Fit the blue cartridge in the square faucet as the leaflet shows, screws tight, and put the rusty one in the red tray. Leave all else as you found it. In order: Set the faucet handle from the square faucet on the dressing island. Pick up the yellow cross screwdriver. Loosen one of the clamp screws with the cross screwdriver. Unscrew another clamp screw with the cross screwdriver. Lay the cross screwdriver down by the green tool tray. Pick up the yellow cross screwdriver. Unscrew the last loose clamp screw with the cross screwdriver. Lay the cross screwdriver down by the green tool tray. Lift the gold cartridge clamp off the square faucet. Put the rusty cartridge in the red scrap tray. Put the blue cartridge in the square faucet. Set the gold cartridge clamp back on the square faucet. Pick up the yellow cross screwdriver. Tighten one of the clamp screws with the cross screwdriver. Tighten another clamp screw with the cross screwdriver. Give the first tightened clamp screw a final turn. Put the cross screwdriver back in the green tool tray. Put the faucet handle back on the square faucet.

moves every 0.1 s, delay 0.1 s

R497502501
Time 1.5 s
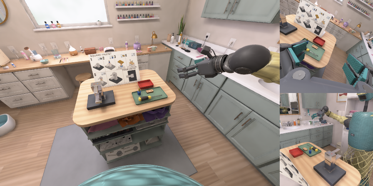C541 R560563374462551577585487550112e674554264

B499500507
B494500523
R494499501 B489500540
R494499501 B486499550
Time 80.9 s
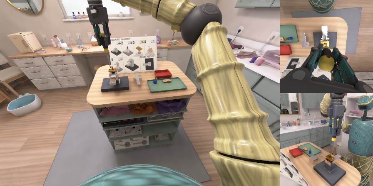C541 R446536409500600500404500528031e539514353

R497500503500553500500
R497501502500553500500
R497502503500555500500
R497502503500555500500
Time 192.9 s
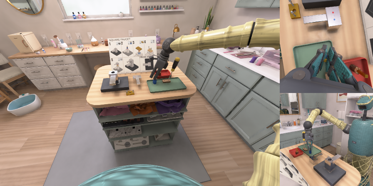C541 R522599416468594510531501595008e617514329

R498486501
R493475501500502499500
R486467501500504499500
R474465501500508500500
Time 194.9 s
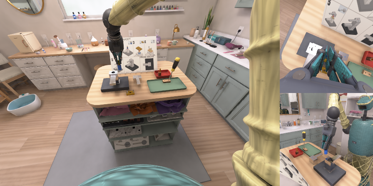C541 R457566415493594533598500521008e536476320

R477507502500505500500e497497495
R488504501
hold
hold
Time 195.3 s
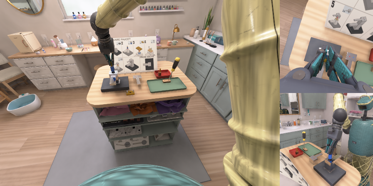C541 R449568415495594534599500514008e528477319

R499501501
hold
hold
hold
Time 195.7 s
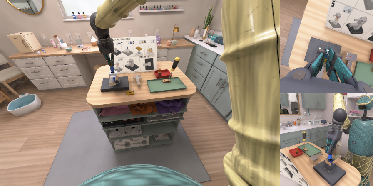C541 R448568415495594534599500514008e528477319

R498501502
hold
hold
hold
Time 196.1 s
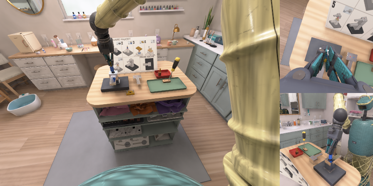C541 R448568415495594534599500514008e528477319

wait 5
R500502502
hold
hold
hold
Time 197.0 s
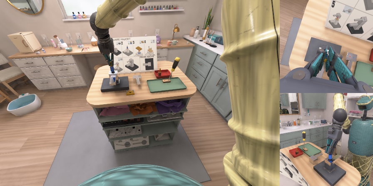C541 R449568415495594534599500514008e528477319

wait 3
R499504502500500499500
R500507503
R500509503
R500510502
R499508502
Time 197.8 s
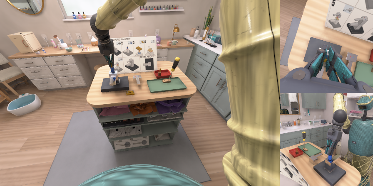C541 R449570415496594534599500514008e528478320

R499506502
hold
hold
hold
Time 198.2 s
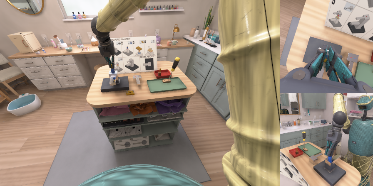C541 R449572415495594534599500514008e528478320

R499508501
R499514501
R499516502
R499512502
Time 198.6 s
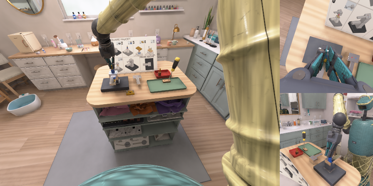C541 R449575415495594534599500514008e527479321

hold
R499506502
hold
hold
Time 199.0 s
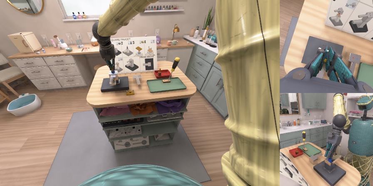C541 R449576415495594534599500514008e527479321

R499506502499500500522
hold
hold
R499501502
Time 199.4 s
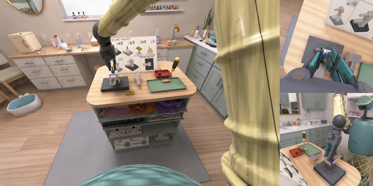C541 R449577415495594534599500514030e527479322

hold
hold
hold
hold
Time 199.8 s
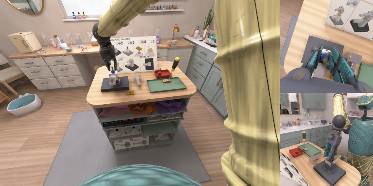C541 R449577415495594534599500514030e527479322

R499494501
R500485501
R506477496502500500500e531482483
R514475489503500500540e539477476
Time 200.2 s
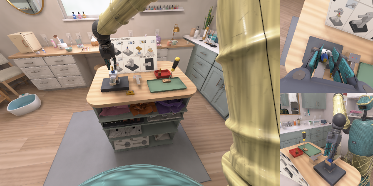C541 R449572415495594534599500514030e529477319

R524480480504500500540e556477476
R532489473505500500539e564476471
R537499470506500501500e559474462
R538505469506500501500e551475457
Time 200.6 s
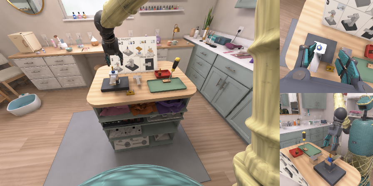C541 R461565405494591541599500514073e543467307

R533514470505500501500e543479460
R528525474504500500500
R520538482503500500500
R514546490502500500500
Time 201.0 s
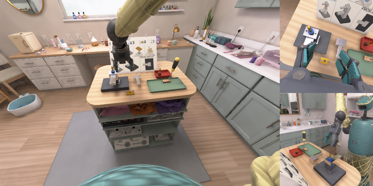C541 R475572392493587548599500514074e546461295

R508549496
R503547499e486502502
R500537501
R499524501
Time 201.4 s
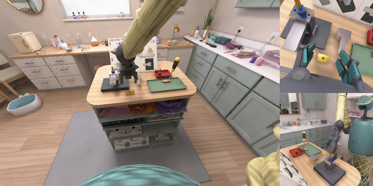C541 R479592390492587549599500515074e533462296

R499511501
hold
hold
R498501501
